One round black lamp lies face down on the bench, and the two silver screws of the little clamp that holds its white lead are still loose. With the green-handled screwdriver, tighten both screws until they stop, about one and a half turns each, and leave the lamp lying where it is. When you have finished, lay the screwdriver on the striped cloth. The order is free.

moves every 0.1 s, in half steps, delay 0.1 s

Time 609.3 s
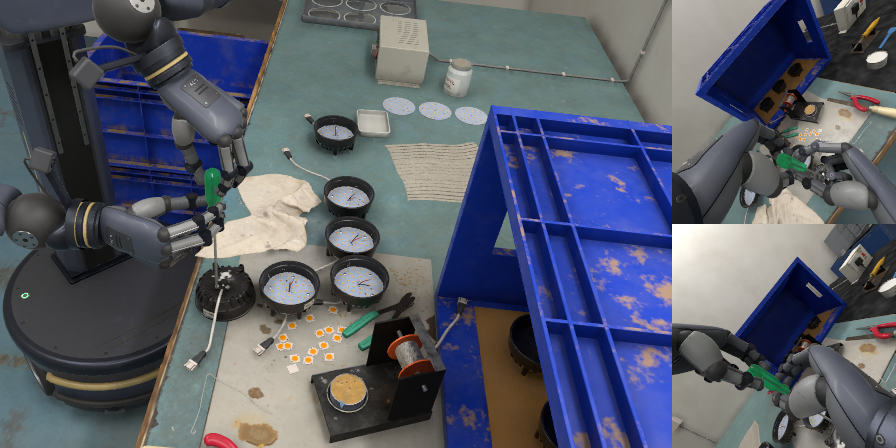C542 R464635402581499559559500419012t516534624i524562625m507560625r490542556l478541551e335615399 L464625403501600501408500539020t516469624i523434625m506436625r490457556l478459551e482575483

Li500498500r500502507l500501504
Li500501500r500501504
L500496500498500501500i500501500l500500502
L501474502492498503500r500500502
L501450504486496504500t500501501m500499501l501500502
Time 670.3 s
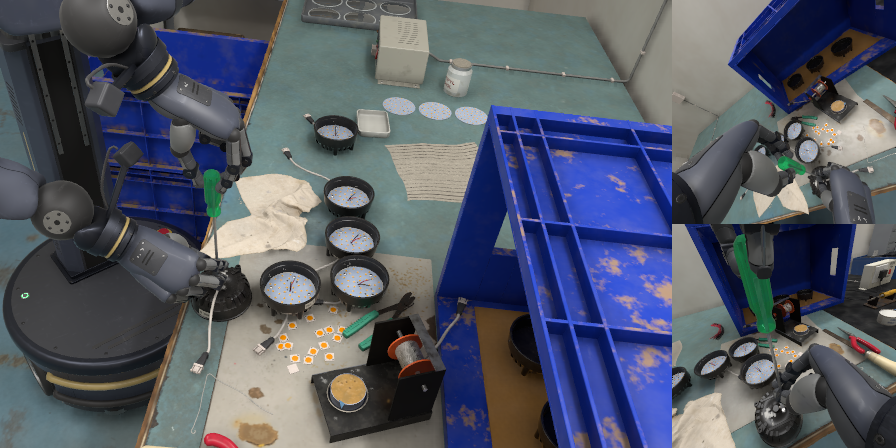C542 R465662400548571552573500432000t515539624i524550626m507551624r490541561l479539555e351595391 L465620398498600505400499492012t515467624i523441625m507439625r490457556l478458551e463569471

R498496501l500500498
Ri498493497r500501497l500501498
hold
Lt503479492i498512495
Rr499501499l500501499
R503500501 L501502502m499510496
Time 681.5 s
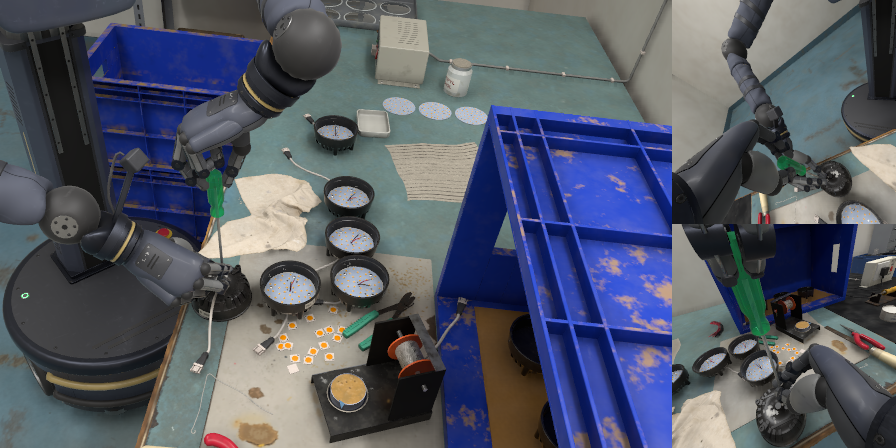C542 R466666402548571552573500432000t514541624i524551626m506553625r490543556l478542551e352599393 L466623403500600500600500506011t515466624i523441625m506439625r490457556l478458550e471578475

hold
R500500500500500500500
hold
hold
hold
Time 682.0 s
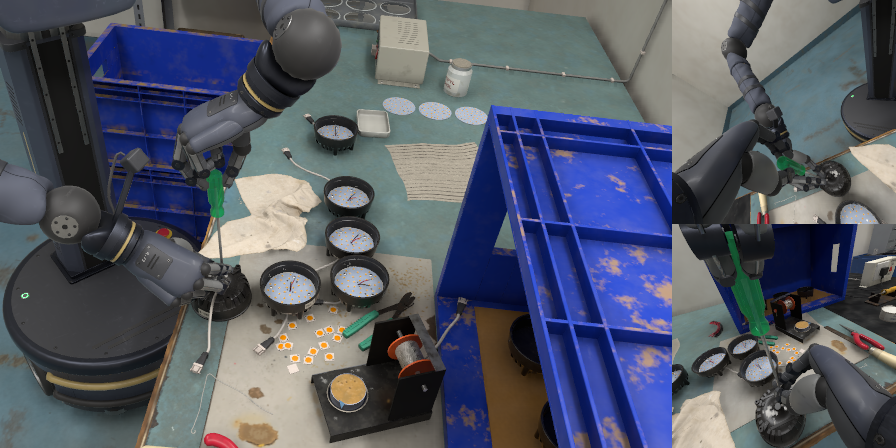C542 R466666401548571551573500432000t515540624i524551626m506552625r490543556l478542551e352599393 L466623403500600500600500506011t514466624i523441625m507438625r490457556l478458550e471578475

Rt501507498i498493498m500498499 Lt502475489m499514494
Rt500502500i500498500m500499500
Rt500499500i500501500m500501500
Rt500498500i500504501m500503500 Lt502474489
Rt500496500i500504501m500504500 Lt502473489i498515494m500515493
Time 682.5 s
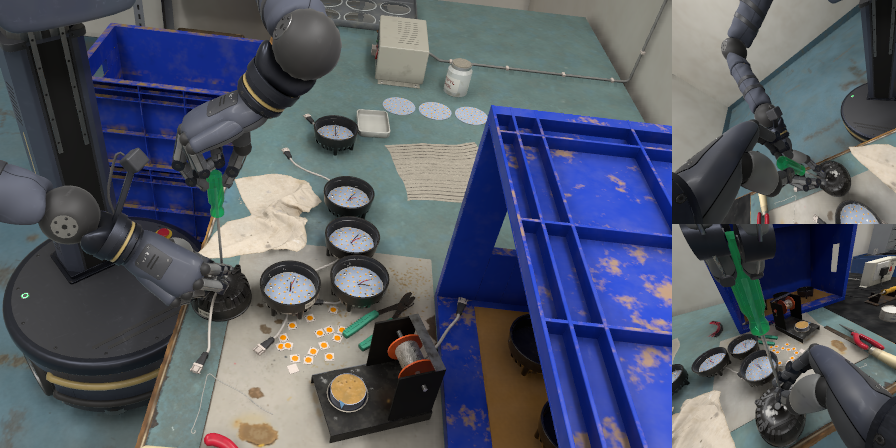C542 R466666402548571552573500432000t515538624i524553626m507553625r490543556l478542551e352599393 L466623403500600500600500506011t514466623i523441625m506438625r490457556l478458550e471578475

Rt500494500i500506500m500507500r500500501l500500501
Rt500486500i499513500m500516500r500500503l500498504 Lt503473489
Rt500479500i500518499m500522499r500499503l500499503
Rt500483500i500521499m500518500r500498507l501498505 Lt503474490m498514494
Rt500490500i500512499r500499504l500500503
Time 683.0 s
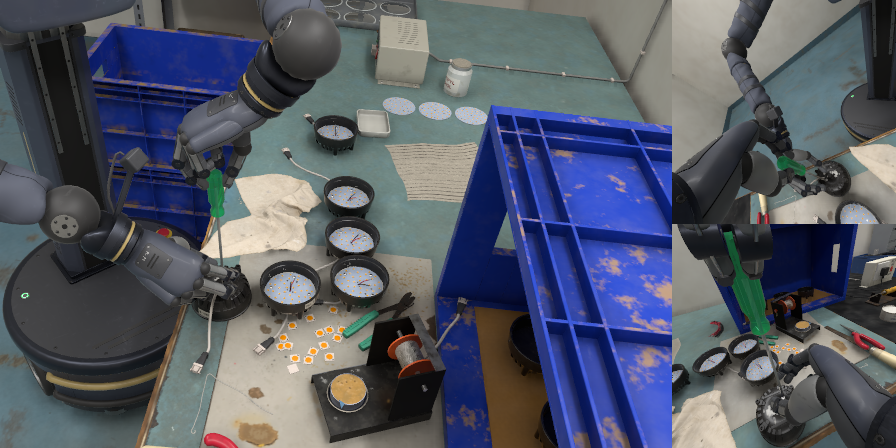C542 R466666402548571552573500432033t515522624i524569626m507572625r490542559l478540554e352599393 L466623403500600500600500506010t513466624i525443625m508438625r490457556l478458550e471578475

Rr500500504l500500503
Rr500500502l500500502 Lt504475490i496512495
Rr500500502
hold
Rr500500502l501500501
Rr500499501
Rr500499501
Rl500499501
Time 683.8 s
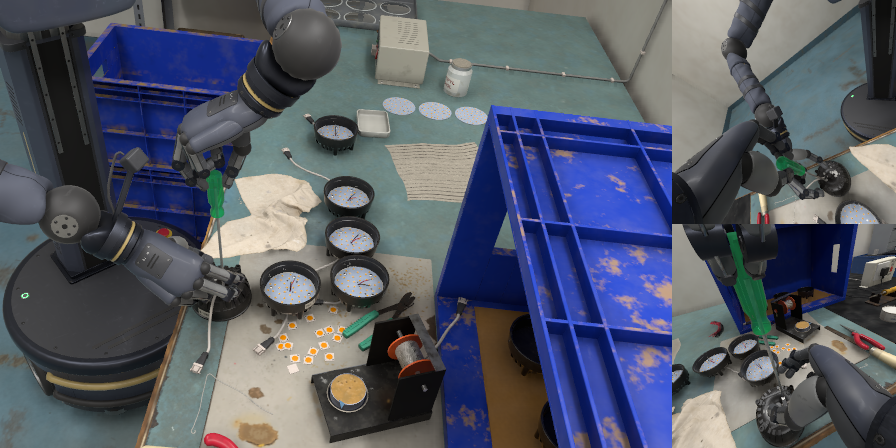C542 R466666402548571552573500432047t515516624i524577626m507578625r490540566l479539559e352599393 L466623403500600500600500505010t513466624i523443625m506438625r490457556l478458550e471578475

Lt506475490i498511495
hold
hold
R502502499
R502504499 Li497512495m500515493
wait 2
Lt506474489
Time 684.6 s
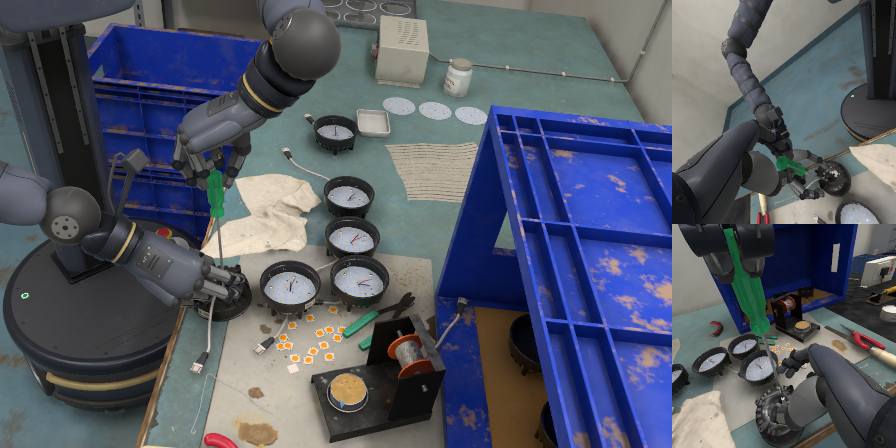C542 R466666402548571552573500432047t515516624i524577626m507578625r490540566l478539560e352599393 L466623403500600500600500505010t513466624i524443624m507438625r490457556l478458550e471578475

R500500500502500499500t500501500m500499500
R497488499506502494500
R495472496511504488500t500502500i500499500m500498500
R491458494517506482500t500504500i500497500 L500506500
R488450493521506477500t500501500i500498500 Lt507474489
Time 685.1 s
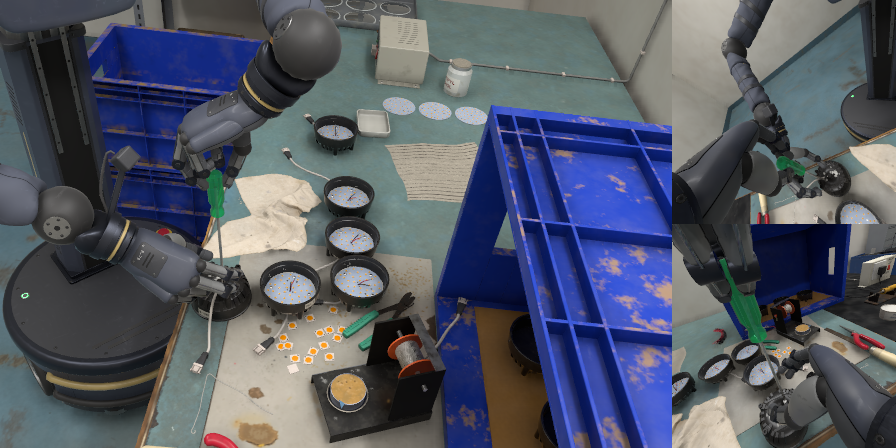C542 R465662401554565554572499430045t515517624i524577626m507576625r490540566l478539560e350599393 L466623403500600500600500505010t513465624i524443624m507438625r490457556l478458550e471578475

R487448492523508473500t500503500i500498500m500498500e463502495
R490446492523508473500t500501500e463506498
R491452494524508475500t500504500i500497500e469510501
R492454496524506475500t500501500i500498500m500499500e474512505
R492462498524508475500t500503500i500497500m500498500e476518507
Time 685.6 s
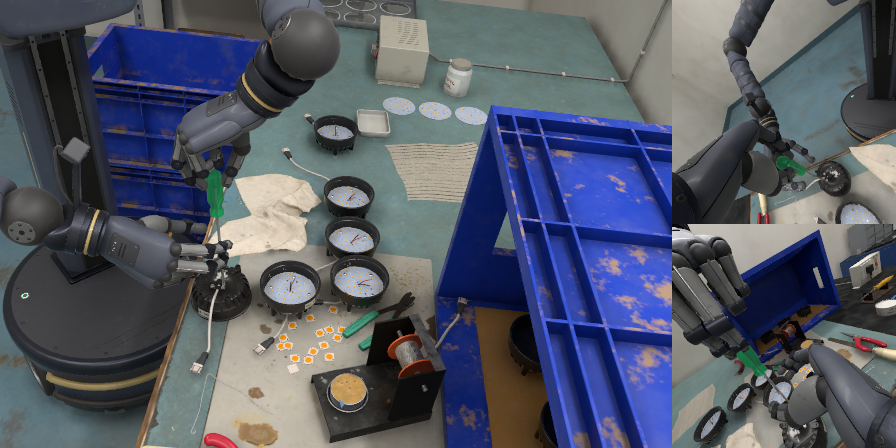C542 R463646400571535561566498425038t515521624i524573626m507574625r490540566l478539560e339601393 L466623403500600500600500505010t514465624i524443625m507438625r490457556l478458550e471579475

R493464500524508475500t500501500e479522509
R496468501523508473500t500503500i500497500e485526510
R498468501523508473500t499500500e488528510
R507476507519506478500t500502500i500498500m500499500
R517488515515506486500t501509498i500495499m500495499r500500499l500501499
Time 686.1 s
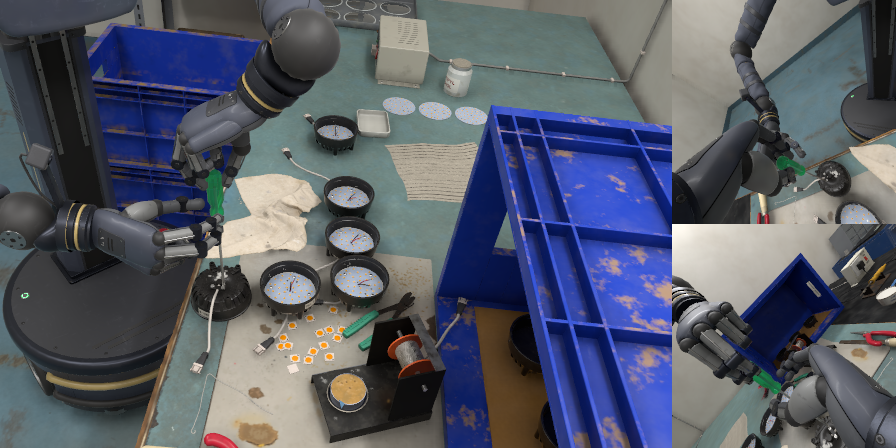C542 R462637400580507560560499420034t515522624i524570626m507572625r490540566l478539560e336606394 L466623403500600500600500505010t514465624i524443625m507438625r490457556l478458550e471579475

R518496512509504492500t500503500i500498500m500496500r499500500l501500500
R509500506t500506499i500495499m500497499r500500499l501500500
Rt499497501i500501500m500501501r500500501
R500502500t500498501m500499501
Rt500499501i500501501m500500501
R502500499t500502500i500499500m500499500
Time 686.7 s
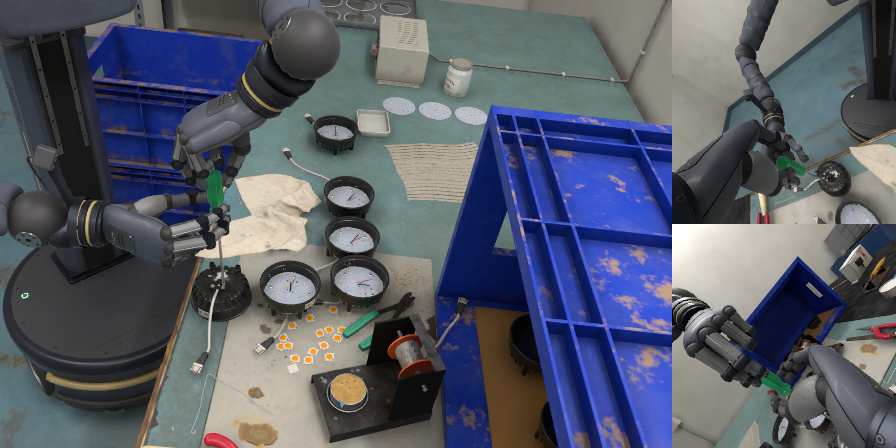C542 R464635402581500559559500419027t515526625i524568625m507568626r490540566l479539559e337611396 L466623403500600500600500505010t514465624i524443625m507438625r490457556l478458550e471579475

R502500496500498500500t500502500i500499500m500498500 Lt507474489m498516492
Rt500506500i500494500m500494500
Ri500495500
Rt500505500i500495500m500494500
Rt500505500i500499500m500494500 Lt503473488i498514495
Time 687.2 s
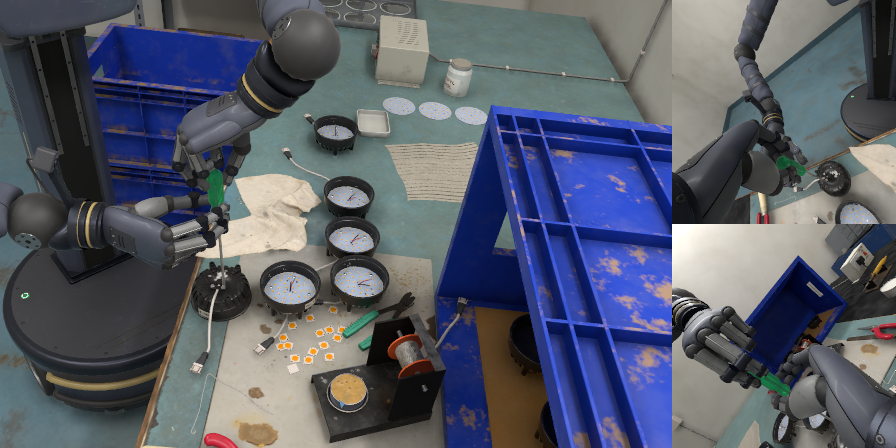C542 R465635402581500559559500419017t515532625i524563626m506563626r490540566l479539559e338610396 L466623403500600500600500505009t519465624i523442625m505440624r490457556l478458550e471579475

Rt500505500m500494500
Rt500505498i499496498m500497498r500500499 Lt501473488
Rt501513495i499491497m499494496r500500497l500500498 Lt500474489i497514494
Rt502521491i498489496m499490494l500500497
Rt502521492r500500497 Lt499475489i497513494
Ri498489497r500500497l501501497
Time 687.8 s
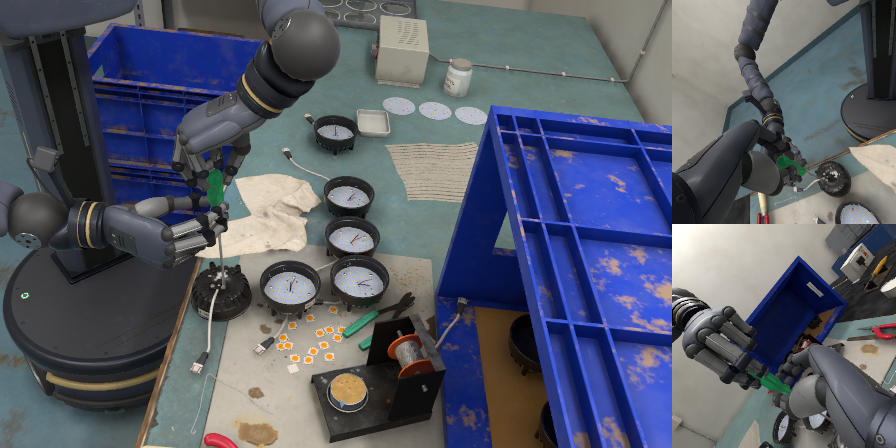C542 R465635402581500559559500419012t515534624i524562625m506561625r490540564l479539557e338610396 L466623403500600500600500505008t519465623i524443625m504440624r490457556l478458550e471579475

R500504500r500500497 Lt498476490i497512495m501513494
R500506500r500500497l501501498
R500506500r500500497l500500498
hold
Rr500501497l500500498 Lt497475489
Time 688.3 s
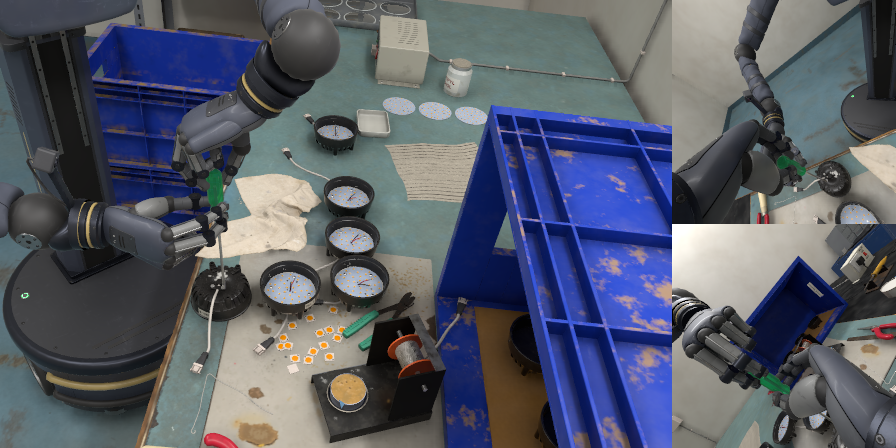C542 R465635402581499559559500419012t515534624i523561625m506560625r490540560l479540554e338610396 L465623403500600500600500506009t519465624i524443625m505440624r490457556l478458550e471579475

hold
L502500499t496476490
Rr499501499l500501499
R500506500
hold
Rr500501499l500501499 L500502500
Lt497487496i498506498m500507497
Lt501500500i500500501m500501500
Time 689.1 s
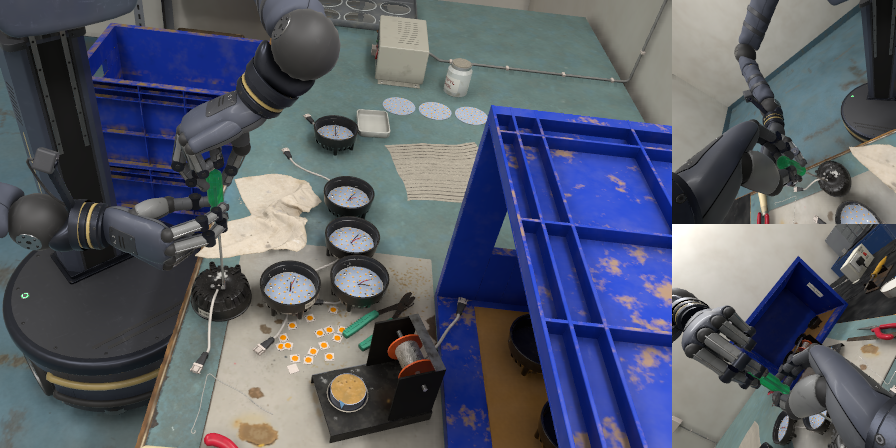C542 R465635402581499559559500419012t516534624i524561625m506560625r490542556l478541551e338610396 L465623403500600500600500506009t518465624i524443625m505439624r490457556l478458550e471579475

Lt500501500i500498500m500498500
Lt500502500i500498500m500497500
Lt499503500i500496499m500496500
Lt498506500i500493500m500494500r500501502l500501501
Lt497506500i500492500m501495500r501503504l501502505
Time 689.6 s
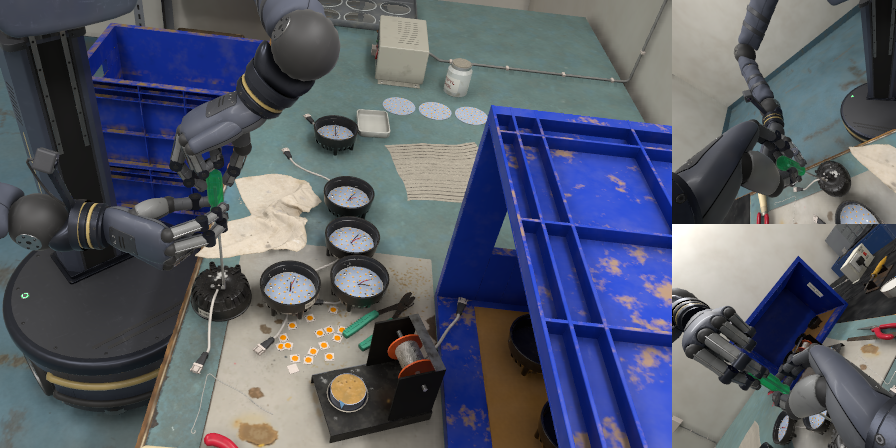C542 R465635402581499559559500419012t516534624i524561626m506560625r490542556l478542551e338610396 L466624403500600500600500506016t518469624i524439625m505436625r490457556l478458550e471579475

Li499495500m501498500r500501505l501502504
Li499498500r500501503l501502506
Lr500499504l500500503
Lm500500501r500499504l500500503
hold
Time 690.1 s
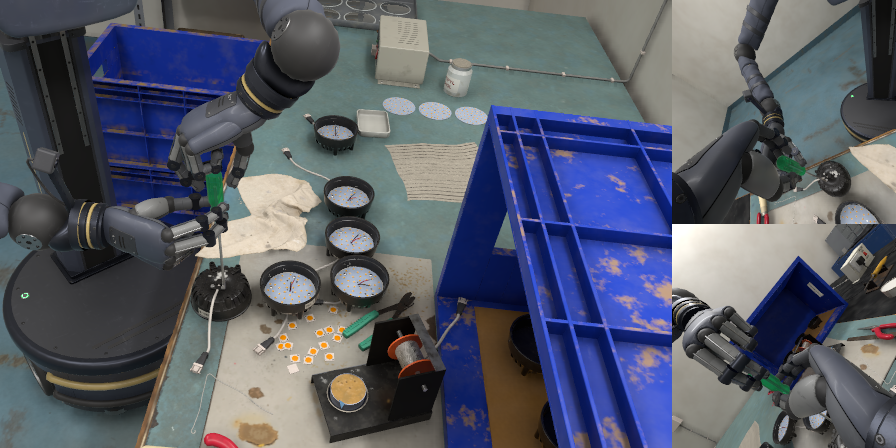C542 R465635402581499559559500419012t516534624i524561626m506560625r490542556l478542551e338610396 L466624403500600500600500505026t516474624i523433625m506433625r490459562l478460557e471579475

L502500499500488500500t499500500r500500502l501501502
L502502499500466500500l501500501
L503502501500450500500r500501501l501500501e578516561
L502500503498446501500r500501501l500500501
L501500502498432501500
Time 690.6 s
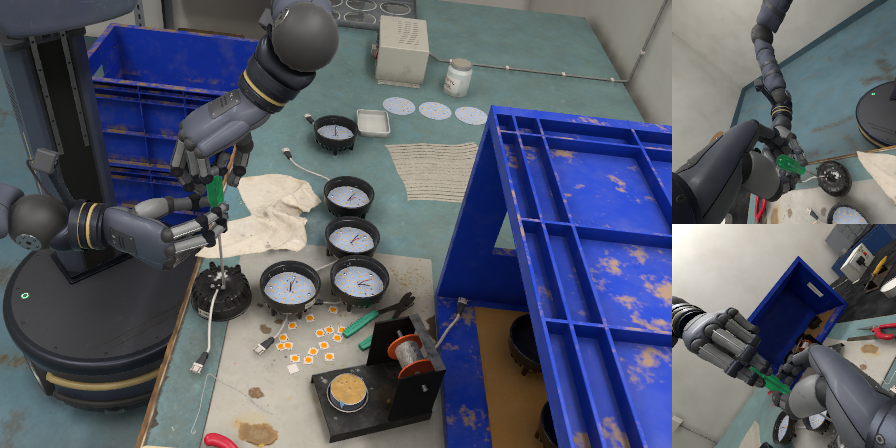C542 R465635402581499559559500419012t516534624i524561626m506560625r490542556l478542551e338611396 L466624403501600500593499536026t515474624i523433625m506432626r490459565l479461559e484582485

L499500498500412500500r500501501
Rt500520492m499491496r500501500 L499500498498404501500e559484571
L498498501498410501500
L498498501498414501500
L499500498498416501500
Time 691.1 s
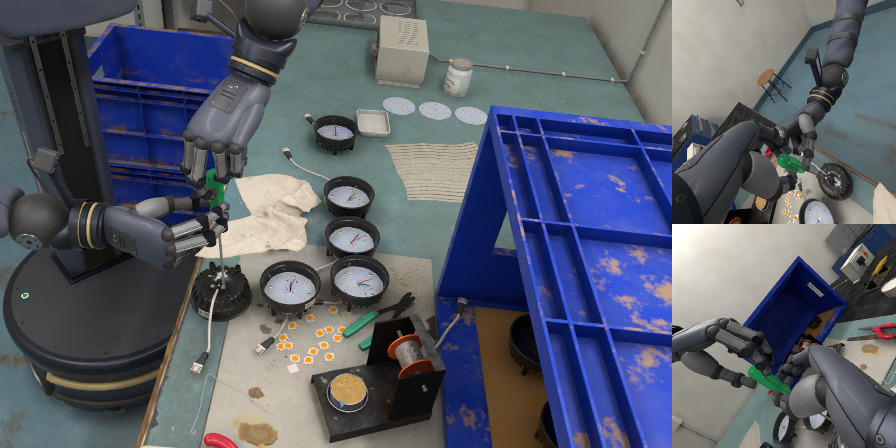C542 R465635402581499559559500419012t515534624i524561626m506560625r490543556l478542551e338610396 L466624403501600500539499592026t515474624i523433625m506432626r490460566l478461560e497577501

L499500498499416503500e503482505
L499500498499412503500
L499500498500408500500
R500506500 L501500497500404500500
L501500497500398500500
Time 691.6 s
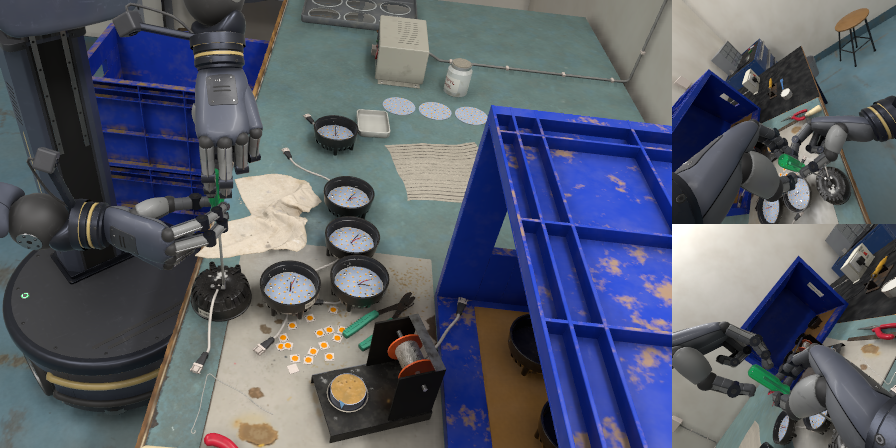C542 R465635402581499559559500419012t515534624i524561626m506560625r490543556l478542551e338610396 L466624403500600500469500595026t515474624i523433625m506432626r490460566l478461560e496573499

L501500497500394500500
L502500499502394499500e435492430
L500500500502394499500
L500500500502394499500
L500502500502394499500e412508436
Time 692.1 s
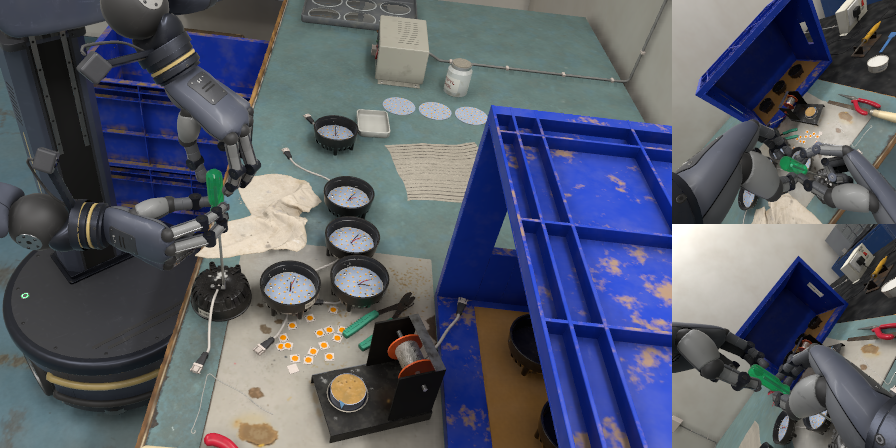C542 R465635402581499559559500419012t515534624i524562626m506560625r490543556l478542551e338610396 L466623403500600499404500529026t515474624i523433625m506432626r490460566l478461560e482571484

L500502500501394502500
L498500501500418500500
L498502501502460499500
hold
hold
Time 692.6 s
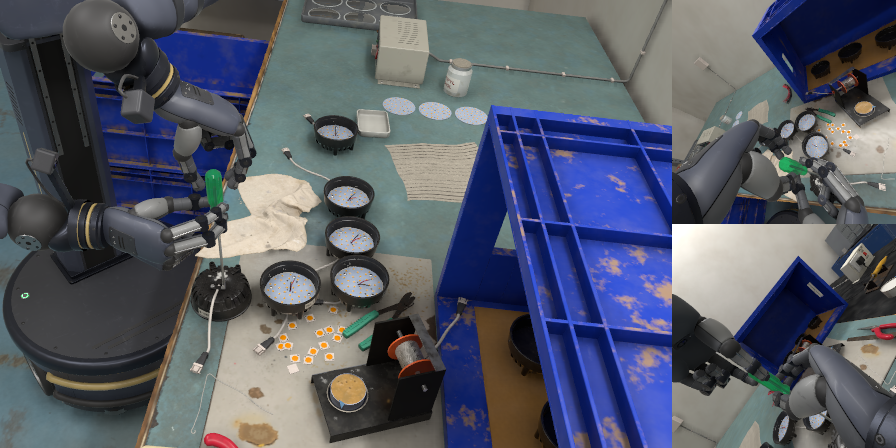C542 R465635402581499559559500419012t515534624i524562626m506560625r490543556l478542551e338611396 L466624403501600500407501464026t515474624i523433625m506432626r490460566l478461560e463574471

hold
L499498498t500499500i500499500m500502499
L496498498t501492498i500503499m500505498r500500498l501500499
L496498498t500494501i500506501m500508500r499500500l501500500
Lt500491501i500510501m500509501r500500501
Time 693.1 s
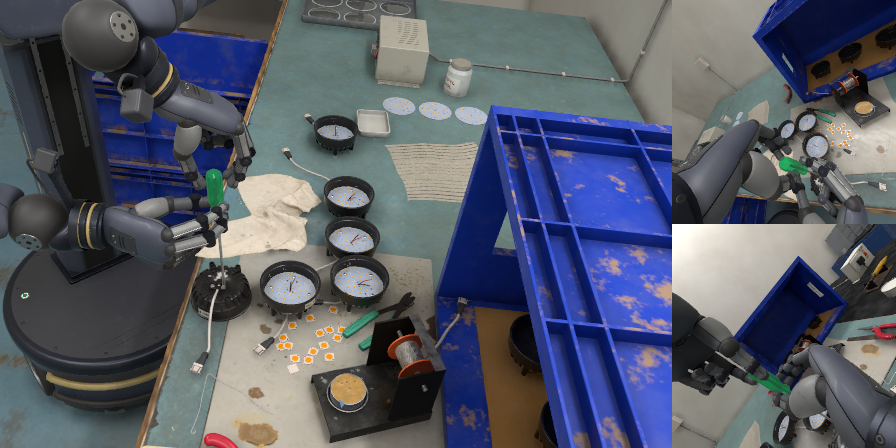C542 R465635402581499559559500419012t515534624i524562626m506561625r490543556l478542551e338611396 L465623403501600500407501464021t515471623i523434624m506435624r490460565l479461559e463574471

L502500499t500504501m500503501r500500501
Lm500499500
Lt501486496i499505498m500506497r500500499l500500499
Lt502474491i498510495m499511495r500500497l500500497
Rt499519493 Lt502478493i498508496m500509496
